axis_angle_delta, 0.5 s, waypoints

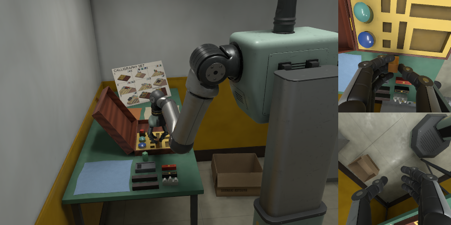R 471 -246 157, 0 0 -100, -77 64 0, 30, tips 0 -25 145, 23 23 147, 0 23 146, -23 23 146. L 506 355 103, 0 5 -100, -14 -99 -5, 17, tips 0 15 144, 23 -9 144, 0 -19 148, -23 -8 144. Base. Camera -769 545 858, 89 -18 -42, -22 -98 -4

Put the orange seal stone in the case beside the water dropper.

right position: 0.0 0.0 0.0; gripper: 3.0; thumb: 0.0 0.0 0.0; index: 0.0 0.0 -0.1; middle: 0.0 0.0 0.0; ring: 0.0 -0.1 -0.1
left position: 8.2 1.4 -0.7; rotation: 0.98 -0.16 -0.15 3.2; gripper: 0.2; thumb: 0.0 -0.8 -0.3; index: 0.0 -0.1 0.0; middle: 0.0 1.5 -0.6; ring: 0.0 -0.1 0.0
base: 0.0 0.0 0.0
